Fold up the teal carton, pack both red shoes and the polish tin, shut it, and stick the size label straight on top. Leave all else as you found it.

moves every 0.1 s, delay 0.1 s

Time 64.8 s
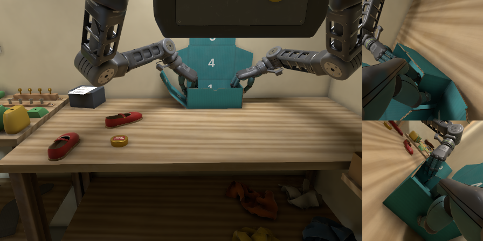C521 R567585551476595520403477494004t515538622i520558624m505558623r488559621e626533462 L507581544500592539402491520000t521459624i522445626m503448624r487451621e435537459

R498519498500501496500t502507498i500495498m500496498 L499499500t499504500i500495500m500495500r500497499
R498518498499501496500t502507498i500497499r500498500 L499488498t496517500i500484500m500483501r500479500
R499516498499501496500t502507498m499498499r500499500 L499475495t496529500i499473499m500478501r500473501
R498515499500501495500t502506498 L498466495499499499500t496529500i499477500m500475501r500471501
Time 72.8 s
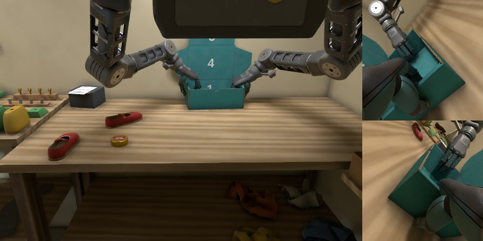C521 R566592551493598520400494497005t515536623i520556624m504557624r487558622e625533463 L508584548498598521400499495020t515469623i521434624m504434624r488434621e443539461

Rr500498499 L501503499t502484495i500509498m500503499r500502500
L500503499t502483495i500510498m500504499
Rm500498499 L499504499t502482494i500511497m500505499r500502500
Lt502480494i500512497
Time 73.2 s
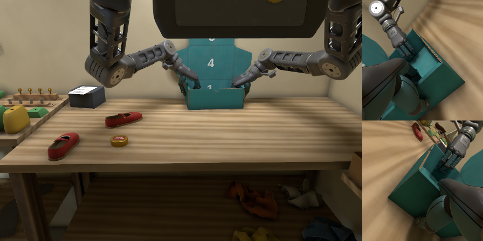C521 R566592551493598520400494497005t515536623i520556624m504557624r487558622e625533463 L508584548499598521400500495019t515468623i521434625m504435624r488436622e442539461

Rr500499500 L498504498t502479493i499513496m500506498r500502500
L498505498t502478493i499514496m500507498r500504499
L497505499t503478492i499515496
Rr500498499 L497505499t503477491i500516495m501508497r501505498
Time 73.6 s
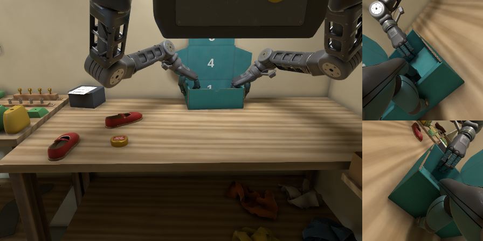C521 R566592551493598520400494497005t515536623i520556624m504557624r487558622e625533463 L508584548499598521400500495017t515467623i520435625m504435624r487437622e442539461

L496505498
L496506498t503474490i500518494m501509497
L496506498
L495506498t503472489i499519494m500510497
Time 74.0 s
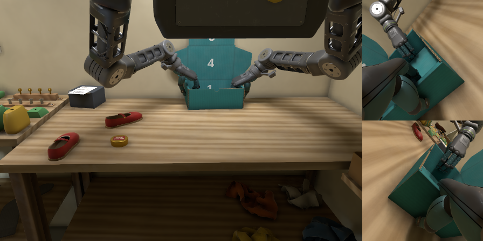C521 R566592551494598520400494497005t515536623i520556624m504557624r487558622e625533463 L508584548500598521400501495017t515467623i521435625m505436624r488437621e442539461

hold
L495506498
Li499520492m500511495
hold
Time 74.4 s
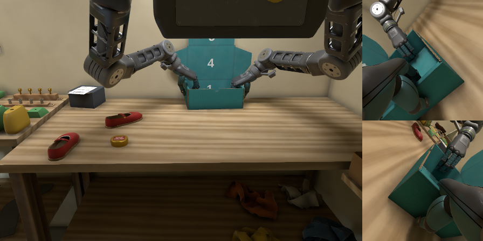C521 R566592551494598520400494497005t515537623i520557624m504558624r487558622e624533463 L507584548500598521400501496016t515466623i521434625m504435625r488437621e442539461

hold
L495506498500501497500
L495506498500501494500
L495505498500501492500
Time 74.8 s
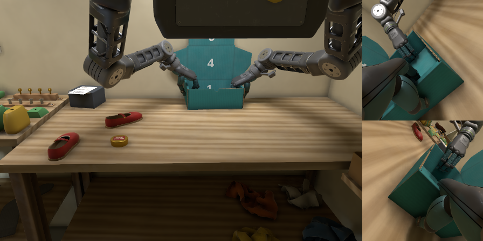C521 R566592551494598520400494497005t515537623i520557624m504558624r487558622e624533463 L507584548504598521400505497015t515466623i520435625m503436624r488437621e441539460

L495505498500501492500
L496505498500502491500
L498504498500502491500t504478490i500517494m501510496r500505499
L499503498500502491500
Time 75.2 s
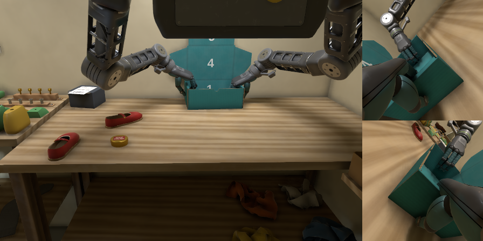C521 R566592551494598520400494497005t515536623i520556624m504557624r487558622e625533463 L506585547516596521401517499004t515459621i520441623m504440622r488440621e441540458

Rr500499500 L501502499500502491500t504481492i500515495m501509497r500504499
L501502499500501494500
Lr500505498
Rr501498500
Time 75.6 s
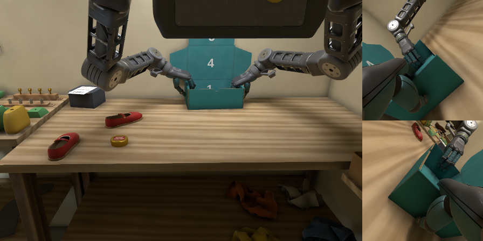C521 R566592551494598520400494497005t516536623i520557624m504557624r488558622e625533463 L506584548524595521403524501004t515460621i521441624m504441623r487440621e441540457

hold
Lt503483493i499512495
Rr500497499 L502507498500500501500t503488496i499510496m500506497r500504499
L502512498500499502500t502491497i500508497r500503499
L502517498499499503500t502494499i500507498m500505498
L502520498499499504500t502494499i500505499m500504499
L502518498499499504500t502494499i500504499m500503499
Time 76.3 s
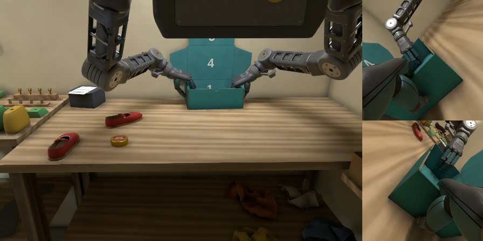C521 R566592551493598520400494497005t516536623i520556624m504557624r487558622e625533463 L506588548521596521402521500005t515462622i521442624m504442623r487441620e442541458

L501516498500499504500t502491498i500505499m500504499r501501500
L501514498500499505500
L501514498499499507500i500504499
L501518497499498507500t501489496m500501500r500500501
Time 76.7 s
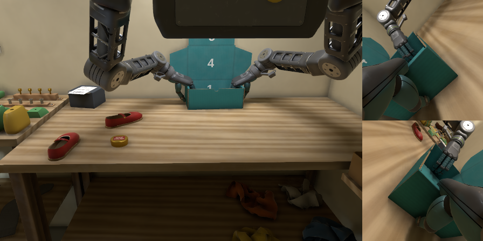C521 R566592551494598520400494497005t516536623i520556624m504557624r487558622e625533463 L506591548514597522401515499005t515462623i521442624m504442623r488441621e443540458

Rt502512496 L502520497499498507500t501490496
L501520496499499506500m500502500r500501500
L501520495
Lt501489497i499503499r500502499
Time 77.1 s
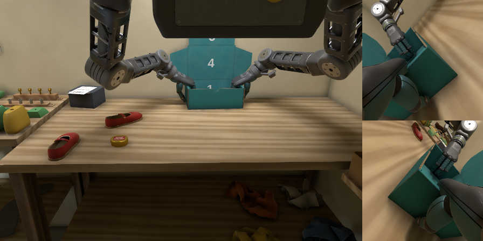C521 R566592552493598520400494497005t516536623i520556624m504557624r487557622e625533463 L507593548507598520400508497006t515464623i521444624m504443624r488441621e444540460

hold
L499514494r500501500
L499509494
R499502495 L498504492
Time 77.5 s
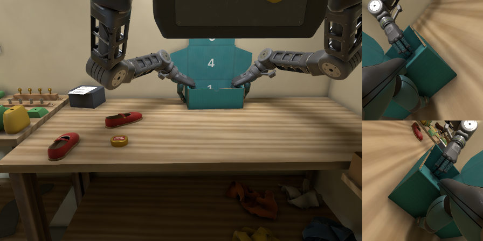C521 R566592552493598520400494497005t516536623i520556624m504557624r487557622e625533463 L507592548506598520400507496005t514463623i520443624m504442624r488442621e443540460

R494502484 L494503482
R489502470500501501500 L489503470501501499500
R484502459 L484503460
R482502453500501501500 L481503455501502499500
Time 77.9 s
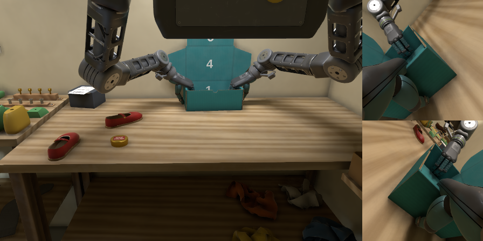C521 R562592542494598521400494498005t515536623i520556624m504557624r487557622e628535456 L503592539505598520400506497006t514463623i520443624m504442624r488442621e437542451

R481501451e517503471 L480503452
R480501450500501501500 L480503451500502499500
R481501451 L481503452t502490496
R481500452500501501500t501510497i500497499 L481502454500502499500
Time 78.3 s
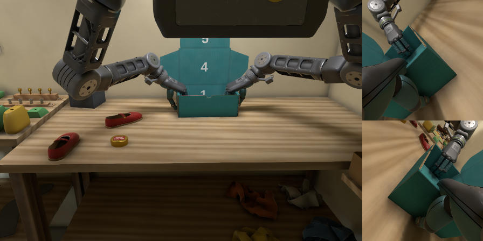C521 R554592522494598521400494499005t516536623i520556624m504557624r487557622e635537444 L494592520505598520400506498006t515463623i520442624m504442624r488442621e424541435

R483500457t502512496 L483502458
R486500465500501501500t501510497i500498499 L486502466t501489496i500505498m500503499
R492500481t501508497m500499499 L492502480
R497500493t501508498i500499500
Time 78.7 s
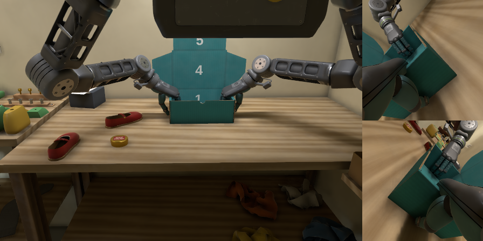C521 R548592508494598521400494501006t515536624i521556624m504557624r487557622e637537436 L488592506505598520400506500005t514463623i521443624m504442624r488442621e416537424

Lt502489497
Rm500499500 Li500504499
Rr500498499 L500502499501501499500
hold
R500501500
